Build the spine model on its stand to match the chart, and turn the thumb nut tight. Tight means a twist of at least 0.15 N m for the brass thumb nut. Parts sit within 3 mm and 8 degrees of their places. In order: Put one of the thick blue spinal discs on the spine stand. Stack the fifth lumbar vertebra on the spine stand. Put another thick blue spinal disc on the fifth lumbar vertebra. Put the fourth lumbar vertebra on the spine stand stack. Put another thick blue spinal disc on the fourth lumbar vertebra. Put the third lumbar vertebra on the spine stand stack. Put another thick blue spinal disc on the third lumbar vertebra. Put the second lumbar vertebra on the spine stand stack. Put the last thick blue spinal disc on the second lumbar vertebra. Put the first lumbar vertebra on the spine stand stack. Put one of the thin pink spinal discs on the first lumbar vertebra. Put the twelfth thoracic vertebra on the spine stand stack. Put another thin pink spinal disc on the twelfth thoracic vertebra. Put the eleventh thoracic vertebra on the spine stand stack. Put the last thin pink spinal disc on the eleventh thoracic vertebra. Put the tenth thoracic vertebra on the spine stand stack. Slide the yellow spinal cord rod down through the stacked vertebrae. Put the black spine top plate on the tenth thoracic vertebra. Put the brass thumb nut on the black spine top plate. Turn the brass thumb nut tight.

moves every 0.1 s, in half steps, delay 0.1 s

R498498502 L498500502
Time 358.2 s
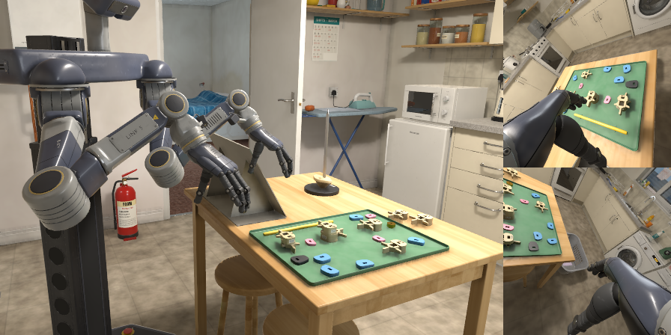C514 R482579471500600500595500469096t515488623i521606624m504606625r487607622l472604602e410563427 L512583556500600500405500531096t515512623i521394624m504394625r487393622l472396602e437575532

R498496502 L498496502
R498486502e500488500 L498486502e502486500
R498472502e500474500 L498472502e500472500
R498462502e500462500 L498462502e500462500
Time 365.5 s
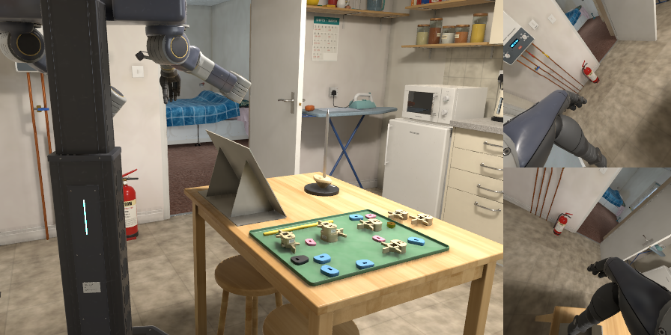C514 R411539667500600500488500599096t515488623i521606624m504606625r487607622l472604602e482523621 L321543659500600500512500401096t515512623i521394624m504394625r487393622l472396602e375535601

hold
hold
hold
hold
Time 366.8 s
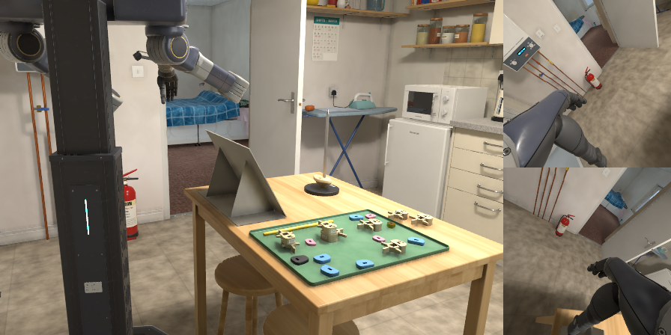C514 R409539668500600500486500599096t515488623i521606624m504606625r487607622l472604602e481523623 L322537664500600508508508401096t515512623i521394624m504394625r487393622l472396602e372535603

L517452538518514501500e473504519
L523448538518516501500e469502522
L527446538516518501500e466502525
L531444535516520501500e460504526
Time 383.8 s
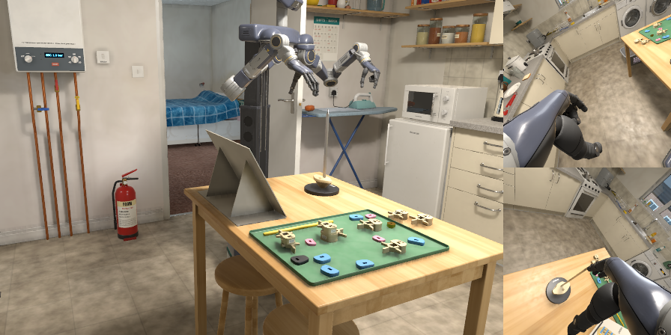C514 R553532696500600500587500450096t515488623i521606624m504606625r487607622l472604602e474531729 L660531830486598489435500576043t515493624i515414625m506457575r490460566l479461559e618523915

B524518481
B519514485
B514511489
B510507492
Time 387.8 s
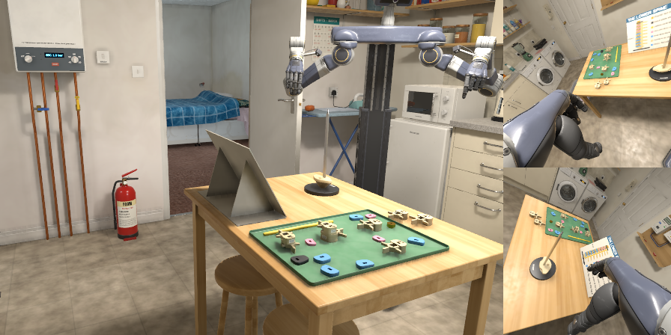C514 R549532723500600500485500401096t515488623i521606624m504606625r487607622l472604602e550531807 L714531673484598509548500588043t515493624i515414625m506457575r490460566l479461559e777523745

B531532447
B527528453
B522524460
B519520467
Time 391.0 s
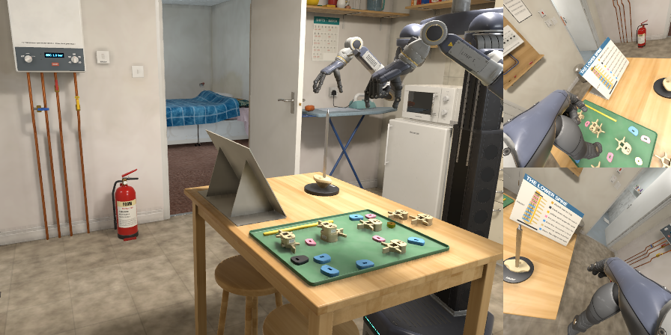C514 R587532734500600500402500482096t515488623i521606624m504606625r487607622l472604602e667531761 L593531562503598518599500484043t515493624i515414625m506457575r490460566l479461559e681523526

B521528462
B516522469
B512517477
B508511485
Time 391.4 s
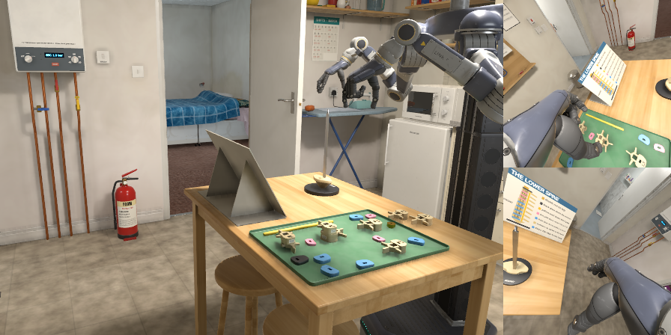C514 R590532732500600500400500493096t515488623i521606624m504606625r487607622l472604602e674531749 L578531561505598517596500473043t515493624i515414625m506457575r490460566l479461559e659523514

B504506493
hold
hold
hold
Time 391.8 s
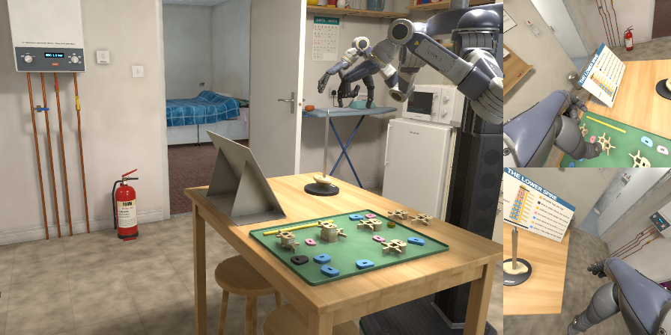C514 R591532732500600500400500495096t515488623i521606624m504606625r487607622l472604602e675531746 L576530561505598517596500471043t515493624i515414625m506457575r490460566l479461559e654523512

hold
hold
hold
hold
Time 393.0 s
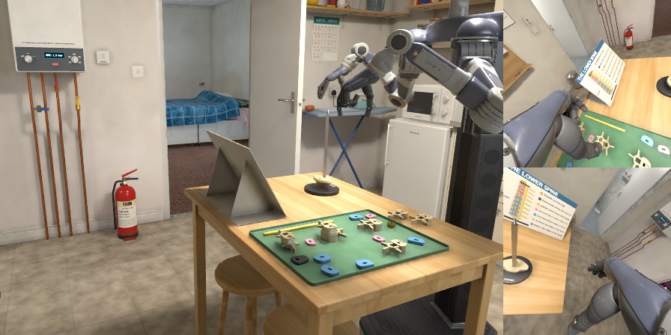C514 R591540732500600500400500495096t515488623i521606624m504606625r487607622l472604602e675537746 L575539561505598517596500471043t515493624i515414625m506457575r490460566l479461559e654529512

R502542500e500542500 L504542499e500542500
R502538500e498540500 L502540500e500540500
R502538500e498540500 L502538500e498538500
R502538500e498540500 L502538500e498540500
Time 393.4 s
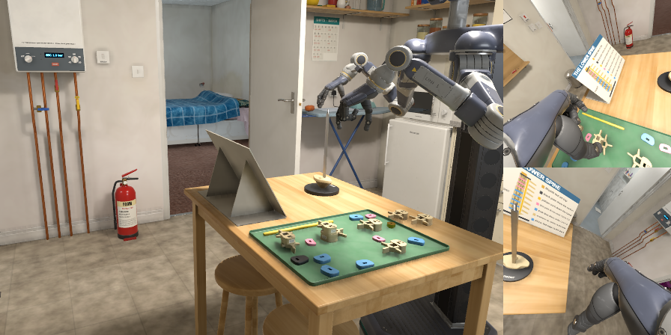C514 R591550732500600500400500494096t515488623i521606624m504606625r487607622l472604602e675547745 L575549561505598517596500471043t515493624i515414625m506457575r490460566l479461559e655539512

R502538500e500540500 L502538500e498540500
R502536500e498536502 L502536500e498538500
R504532499e499534504 L502532500e498534498
R504524499e496528509 L502524500e495528495
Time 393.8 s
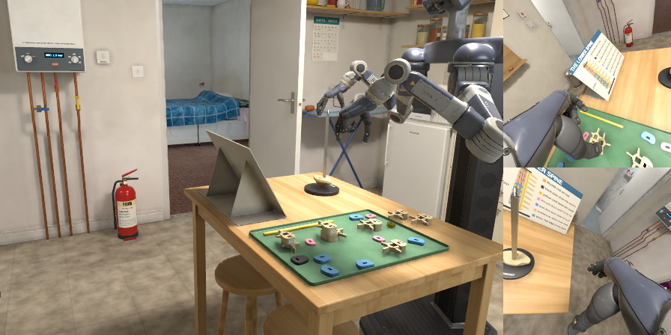C514 R591559732500600500400500494096t515488623i521606624m504606625r487607622l472604602e675556745 L575557561505598517596500471043t515493624i515414625m506457575r490460566l479461559e654548512

R502510500
hold
hold
hold
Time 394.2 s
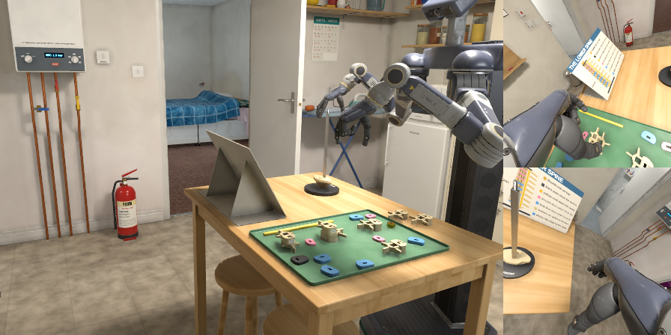C514 R591561732500600500400500494096t515488623i521606624m504606625r487607622l472604602e675559746 L575559561505598517596500471043t515493624i515414625m506457575r490460566l479461559e654552512

hold
L503516485500496500500t500498500i500502500
L504534467502490500500t500493500i500507500m500500499
L504552444504484499500t500498500i500502500
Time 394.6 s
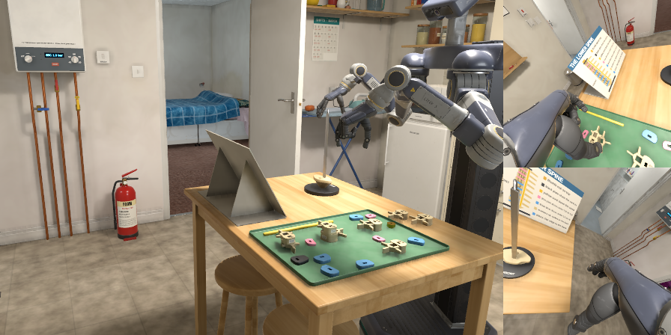C514 R591561732500600500400500494096t515488623i521606624m504606625r487607622l472604602e675560746 L575562559505598517596500474042t515493624i515415625m506457575r490460566l479461559e655553512

L503566428506478499500
L503574418508472499500
R502500500 L504578412508466501500e559546532
L504580410506464501500e553540533
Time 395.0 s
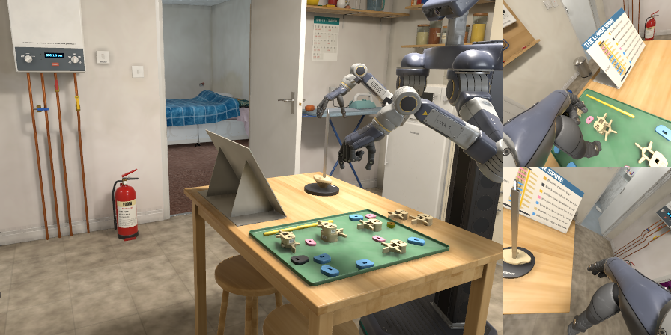C514 R591561732500600500400500494096t515488623i521606624m504606625r487607622l472604602e675560746 L576577543502597523600500492039t515491624i515416625m506457574r490460566l479461559e666563517

L504578410506462501500e541538535
L504578410508462501500e531536537
L504578410509462503500e523534535
L504578410507464503500e516530532
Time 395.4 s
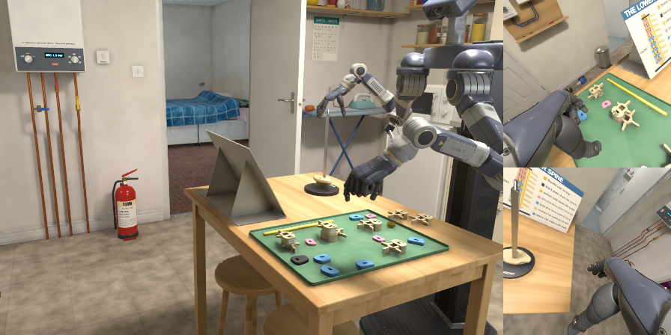C514 R591561732500600500400500495096t515488623i521606624m504606625r487607622l472604602e675560746 L576595523494595529598500521040t515491624i515416625m506457574r490460566l479461559e676572525

L505580414507466503500e509524527
L505578426505470503500e502518522
L505572438503476504500
L503558461502486502500
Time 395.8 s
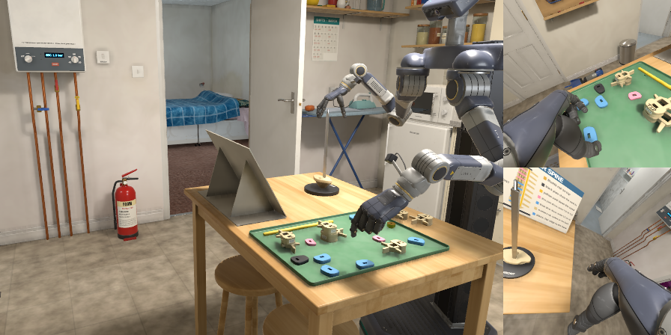C514 R591561732500600500400500494096t515488623i521606624m504606625r487607622l472604602e675560746 L576612505485594532590500544040t515491624i515416625m506457574r490460566l479461559e678577531

L503542481500492500500
L501520494
L502504500
hold
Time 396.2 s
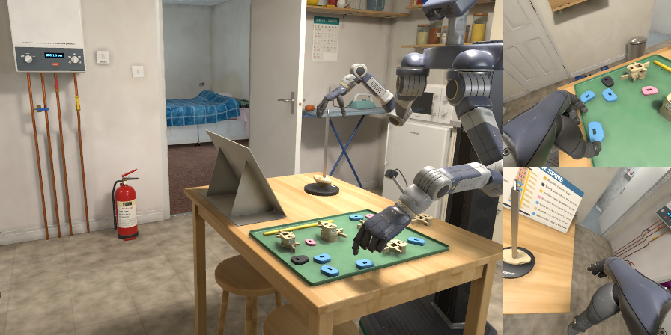C514 R591561732500600500400500494096t515488623i521606624m504606625r487607622l472604602e675560746 L576620501483593531587500549040t515491624i515416625m506457574r490460566l479461559e677579533

hold
L500516500500502502500
L500534500
L502538500
L502532500
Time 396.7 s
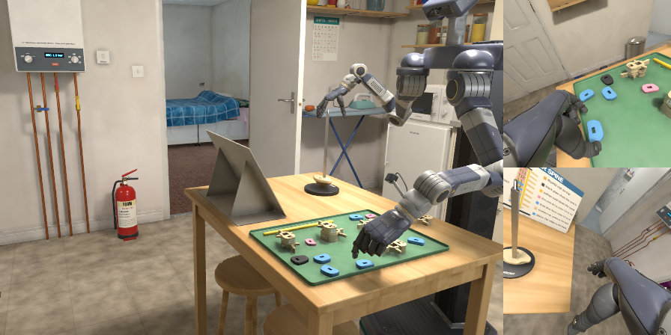C514 R591561732500600500400500494096t515488623i521606624m504606625r487607622l472604602e675560746 L576624501483593531588500548040t515491624i515416625m506457574r490460566l479461559e676580534

L502524500
L502516500
hold
hold
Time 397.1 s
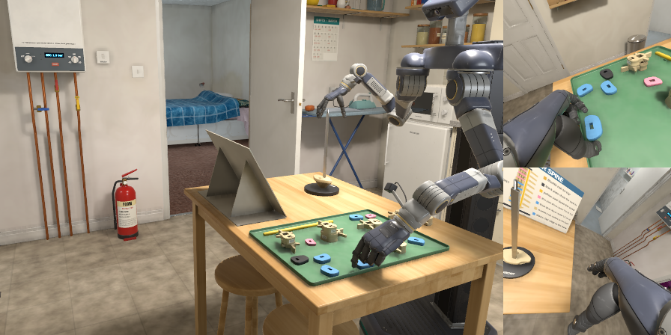C514 R591561732500600500400500494096t515488623i521606624m504606625r487607622l472604602e675560746 L576630501482593532588500548040t515491624i515416625m506457574r490460566l479461559e676581536

hold
L502502500
L502504500
hold
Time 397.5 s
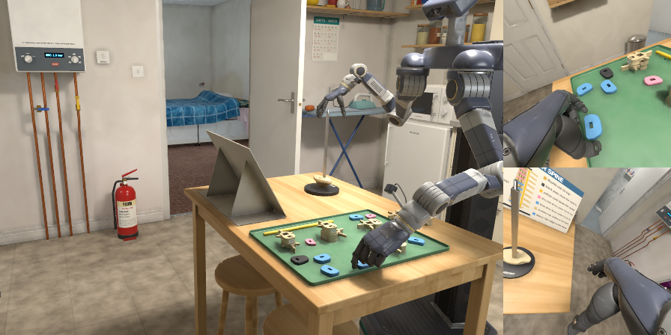C514 R591561732500600500400500494096t515488623i521606624m504606625r487607622l472604602e675560746 L576630501482593531588500548040t515491624i515416625m506457574r490460566l479461559e676581536

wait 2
L500502502
L500506500
hold
L502504502
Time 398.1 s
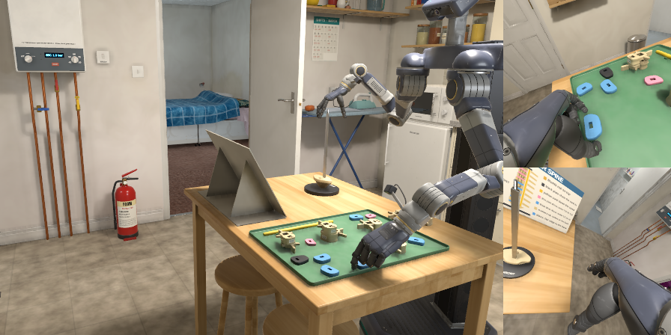C514 R591561732500600500400500494096t515488623i521606624m504606625r487607622l472604602e675560746 L576631501482593531588501548040t516491624i515416625m506457574r490460566l479461559e675581536

hold
hold
Lt498499500
Lt499495500i500505500
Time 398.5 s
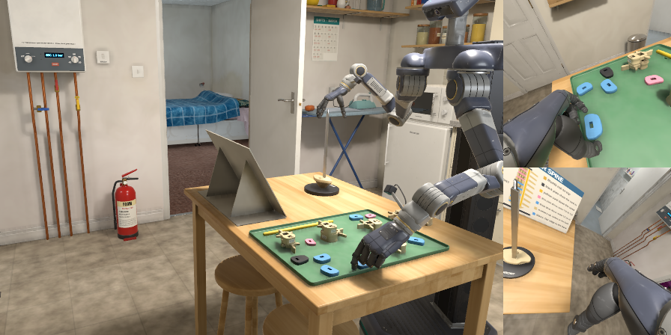C514 R591561732500600500400500494096t515488623i521606624m504606625r487607622l472604602e675560746 L576631501483593532588500548040t516491624i515416625m506457574r490460566l479461559e675581536

L502500502
L502496500i500505500
Lt499496500i500505500
Lt499496500i500505500
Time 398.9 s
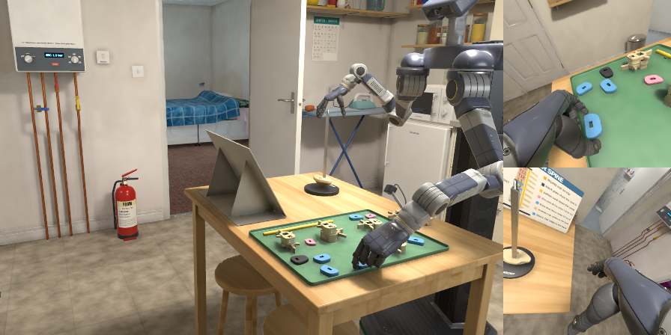C514 R591561732500600500400500494096t515488623i521606624m504606625r487607622l472604602e675560746 L576631501483593532588500548034t515487624i515421625m506457574r490460566l479461559e675581536

Lt500496500i500505500
Lt500501500i500501500
Lt501496500i501504500
Lt501492499i501509499m500500497r500499498l500500498
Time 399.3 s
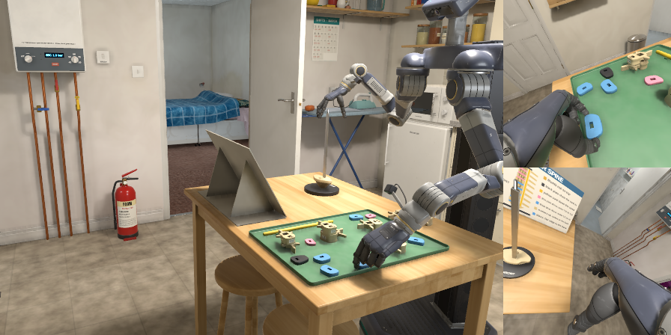C514 R591561732500600500400500494096t515488623i521606624m504606625r487607622l472604602e675560746 L576631501482593531588500548031t515486624i515424625m506457574r490460566l479461559e675582536

Lt501488498i501511498r500500497l501500497
Lm500500497
Lt500487499i501512498m500500497r500500497l501499497
Lm500500497r500500497
Lm500500497l500500498
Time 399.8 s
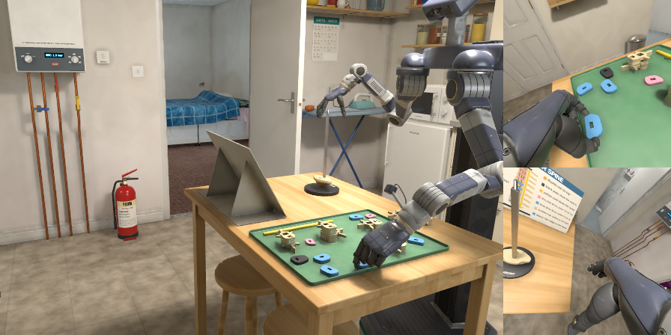C514 R591561732500600500400500494096t515488623i521606624m504606625r487607622l472604602e675560746 L576631501482593531588500548028t515484624i515425625m506457570r490460563l479461556e675582536

L500490502t501488498m500500497r500500497l500500498e505494493
L501468504
L502442512500502500500m500500497r500499497l500499498
L500420533500508500500
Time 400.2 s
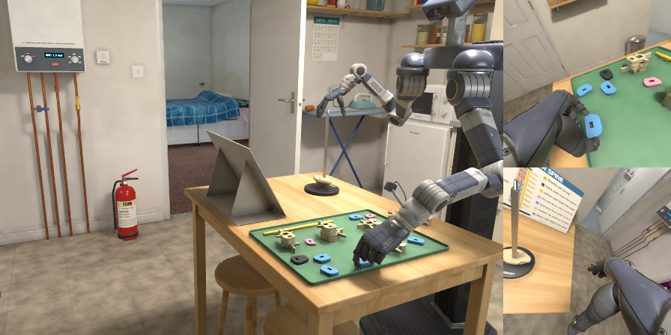C514 R591561732500600500400500494096t515488623i521606624m504606625r487607622l472604602e675560746 L576627501482593531588501548028t515484624i515425625m506457566r490460559l479460554e676581535

L496410556500512500500
L494414576500516500500m500499498r500499499l500499499e506490487
L492422591500520500500e501488486
L492428599502524500500e491490485
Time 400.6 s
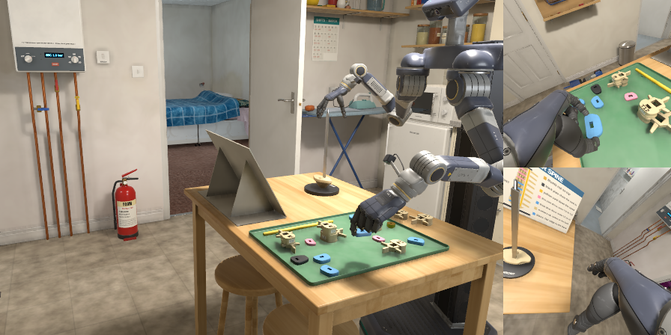C514 R591561732500600500400500494096t515488623i521606624m504606625r487607622l472604602e675560746 L575609513485593532592501540028t515484624i515425625m506456564r490459557l478459552e678579533

L490434603502526500500m500499499r500499499l500499499e483490485
L490438603500526500500e478486480
L491440607500528500500e469484477
L491442609502530500500e461482477
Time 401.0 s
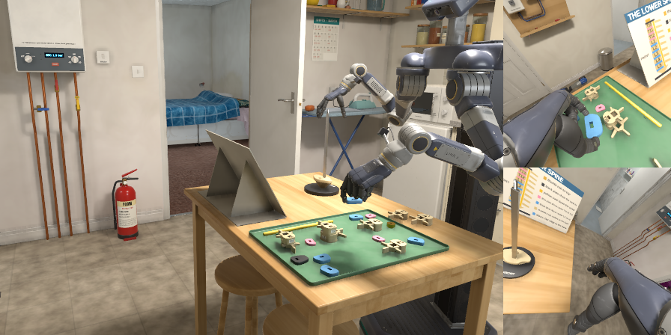C514 R591561732500600500400500494096t515488623i521606624m504606625r487607622l472604602e675560746 L573594535491594534597501523029t515484624i515425625m506455562r490458556l478458551e675576529

L491444607502530500500e451478474
L491448609502530500500e442474474
L491450609500530500500e433472478
L491448609500530502500e424470483
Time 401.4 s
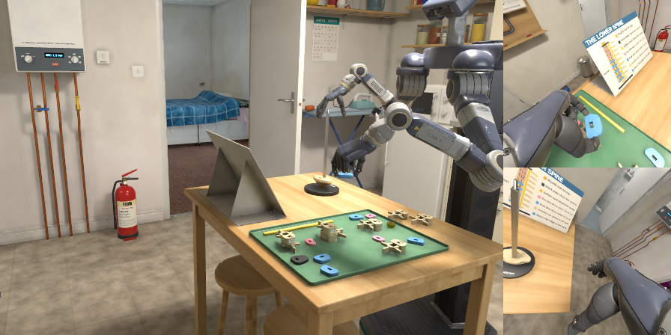C514 R591561732500600500400500494096t515488623i521606624m504606625r487607622l472604602e675560746 L571582560500593536600500500029t515484624i515425625m506455562r490458556l478458551e664571524

L492448611502532502500e417466491
L494452613502532500500e410462498
L494454613500530500500e404460509
L494454613500530500500e402458520
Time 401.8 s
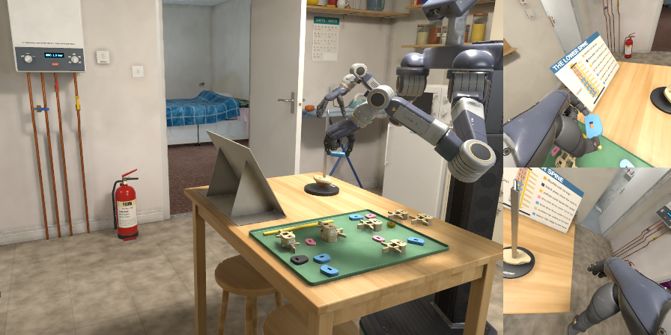C514 R591561732500600500400500494096t515488623i521606624m504606625r487607622l472604602e675560746 L569571585509593534597500476029t515484624i515425625m506455562r490458556l478458551e645563521

L494452613502532502500e404456530
L494454613502530502500e406456540
L494456613502528500500e408454551
L496456614500528500500e414454562
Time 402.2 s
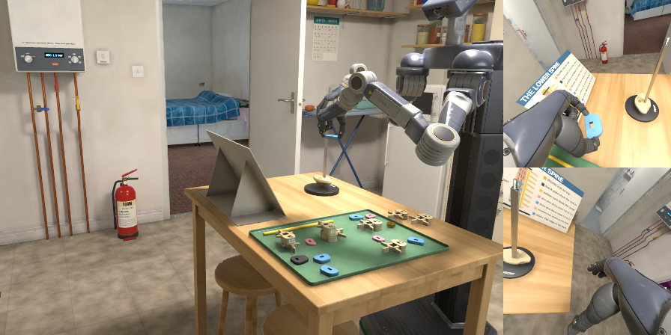C514 R591561732500600500400500495096t515488623i521606624m504606625r487607622l472604602e675560746 L568561610516594531588500453029t515484624i515425625m506455562r490458556l478458551e623553528

L496456614500528502500e420454574
L498458614502528502500e429456580
L500460614502524500500e437456589
L503462615500522500500e446454593
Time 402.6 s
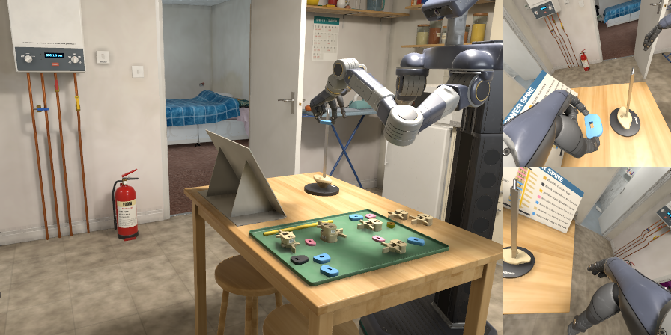C514 R591561732500600500400500494096t515488623i521606624m504606625r487607622l472604602e675560746 L567552636523593527576500435029t515484624i515425625m506455562r490458556l478458551e605542544

L506464613500522502500e456456595
L509466604502518502500e469462587
L512474587502514502500
L515486560500510502500
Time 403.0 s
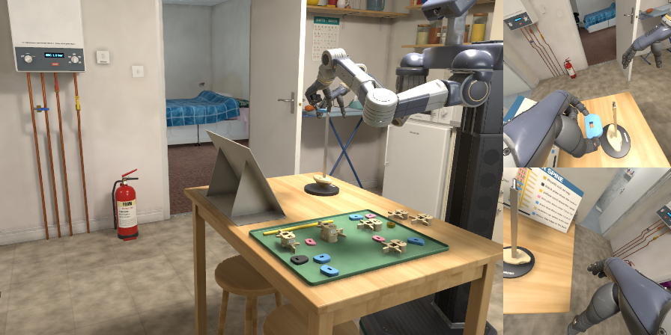C514 R591561733500600500400500495096t515488623i521606624m504606625r487607622l472604602e675560746 L568544661527593523564500424029t515484624i515425625m506455562r490458556l478458551e595532564

L515492536
L508496513502502500500
hold
hold
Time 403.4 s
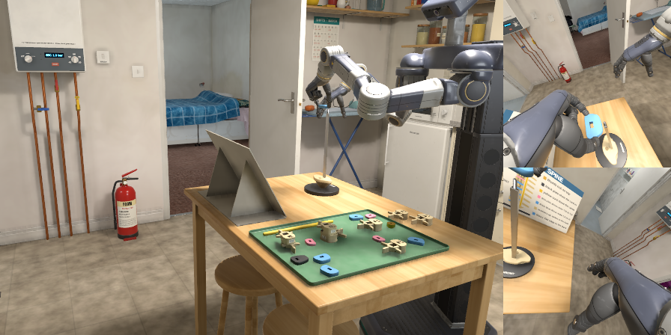C514 R591561732500600500400500494096t515488623i521606624m504606625r487607622l472604602e675560746 L570542671528594521560500420029t515484624i515425625m506455562r490458556l478458551e593530573

hold
hold
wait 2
L503498495
hold
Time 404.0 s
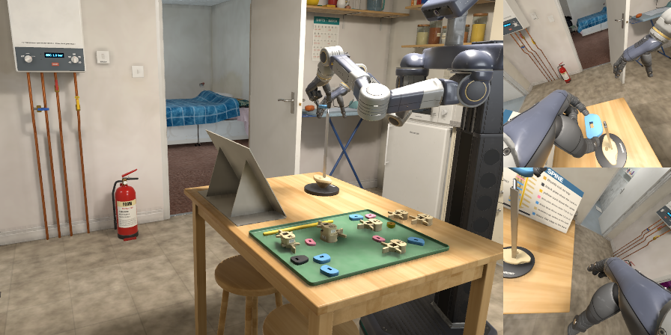C514 R591561732500600500400500494096t515488623i521606624m504606625r487607622l472604602e675560746 L570542671529593522560500420029t515484624i515425625m506455562r490458556l478458551e594530573

hold
L502500498
hold
L511500506
L521500514502500498500
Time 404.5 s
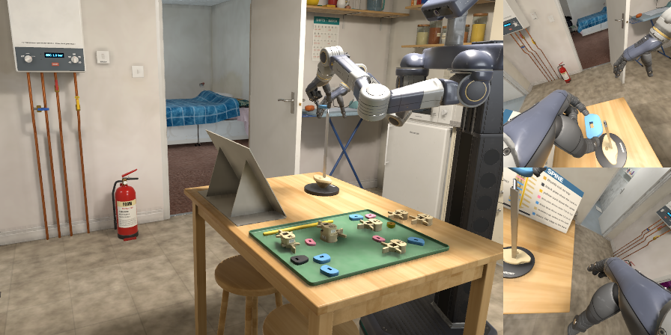C514 R591561732500600500400500494096t515488623i521606624m504606625r487607622l472604602e675560746 L570542671529593522560500420029t515484624i515425625m506455562r490458556l478458551e594530572

L524502518504500497500
L521502516504500497500
L516500509
L511500504502500500500
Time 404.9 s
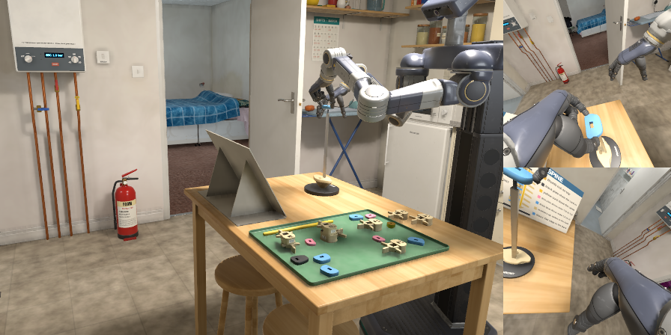C514 R591561732500600500400500494096t515488623i521606624m504606625r487607622l472604602e675560746 L574542675530592523560500420029t515484624i515425625m506455562r490458556l478458551e594531574

L506504501502500500500
L504510499
L502516498
L502518498
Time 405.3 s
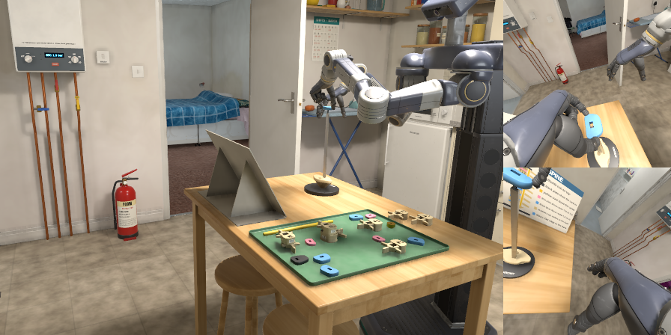C514 R591561732500600500400500494096t515488623i521606624m504606625r487607622l472604602e675560746 L575544676531592524560501420029t515484624i515425625m506455562r490458556l478458551e594533575

L502520498
L502526498
L502536498e504516491
L504548497
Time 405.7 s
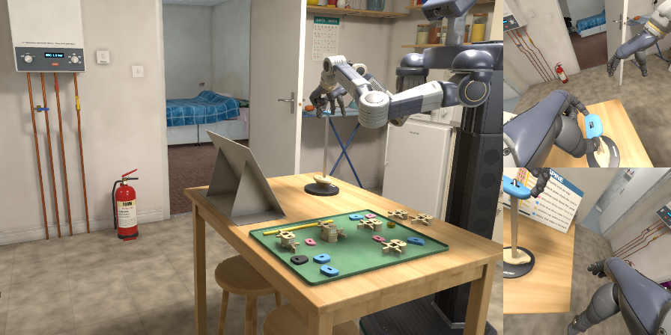C514 R591561732500600500400500494096t515488623i521606624m504606625r487607622l472604602e675560746 L575550675531592524560501420029t515484624i515425625m506455562r490458556l478458551e595536574

L502568498
L502586498
L502594498e519550491
L502592498e519546491
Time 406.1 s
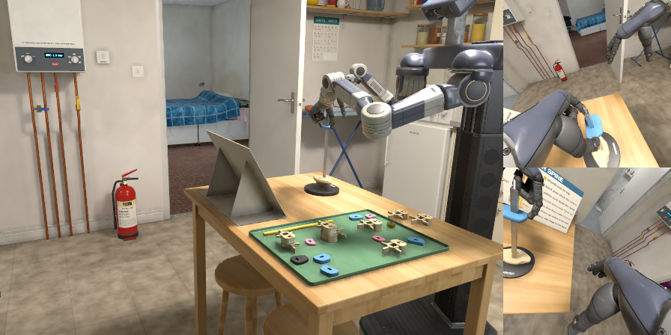C514 R591561732500600500400500494096t515488623i521606624m504606625r487607622l472604602e675560746 L575567675531592524560501420029t515484624i515425625m506455562r490458556l478458551e597544572

L502592498e521546494
L502594498e522546498
L502594498e522544500
L502594498e523542502
